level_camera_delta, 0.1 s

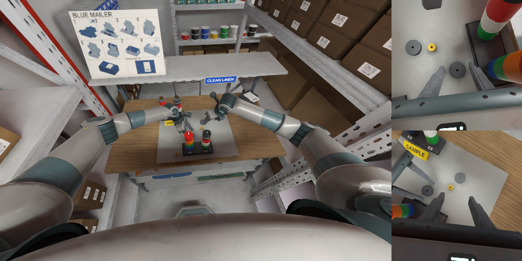R 95 642 544, -19 91 38, 90 0 43, 66. L -29 754 515, 42 91 1, 1 0 -100, 66. Base. Head -5 54. Camera 799, 0 81 58, 100 0 0

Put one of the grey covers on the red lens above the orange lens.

R525513530501506500500 L500500500 B500500500
